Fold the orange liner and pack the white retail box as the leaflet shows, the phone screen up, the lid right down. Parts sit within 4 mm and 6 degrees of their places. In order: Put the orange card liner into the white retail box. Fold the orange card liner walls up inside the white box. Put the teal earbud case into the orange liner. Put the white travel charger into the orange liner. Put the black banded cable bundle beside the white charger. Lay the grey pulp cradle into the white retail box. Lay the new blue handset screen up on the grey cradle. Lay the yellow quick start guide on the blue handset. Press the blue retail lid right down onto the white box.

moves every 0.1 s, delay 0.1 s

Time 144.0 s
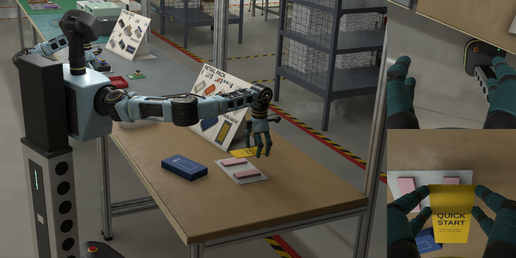C522 R562711727500600500538500407061t519462631i519540631m481539631r481461631e494661693 L375690883500600500568500427112t519566631i519434631m481434631r481566631e309669864

R499497500
hold
hold
hold
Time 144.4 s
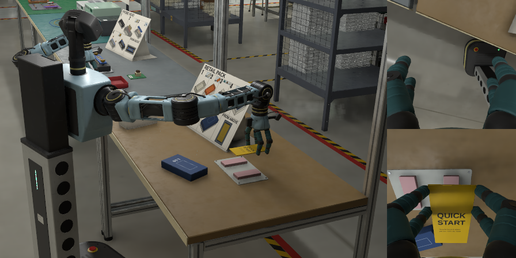C522 R562710727500600500538500407061t519462631i519540631m481539631r481461631e494661693 L376690883500600500568500427112t519566631i519434631m481434631r481566631e309669864

B499506496
B497516489
B494528481
B492539475
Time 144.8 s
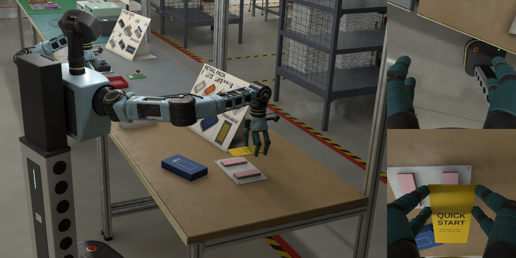C522 R559711726499600500536500407061t519462631i519540631m481539631r481461631e491661693 L376689885499600500567501425112t519566631i519434631m481434631r481566631e309669867

B490549468
B489556463
B489562459
B489566457
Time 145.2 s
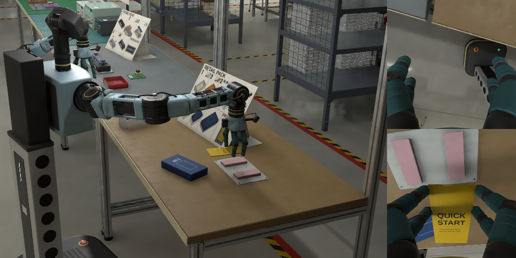C522 R537710722500600500527500404061t519462631i519540631m481539631r481461631e469661695 L370690898500600500559500419112t519566631i519434631m481434631r481566631e303669884

B488567455
B488565456
B489562459
B490557462
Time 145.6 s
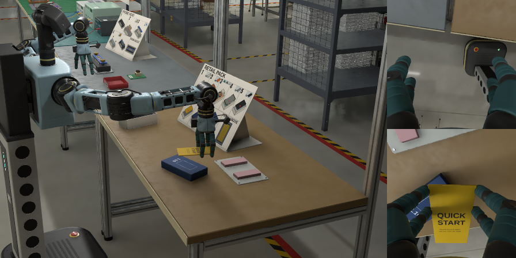C522 R506709720500600500513500401061t519462631i519540631m481539631r481461631e432661704 L366690918500600500547500412112t519566631i519434631m481434631r481566631e297668917

B490549467
B492540473
B494529481
B497518488
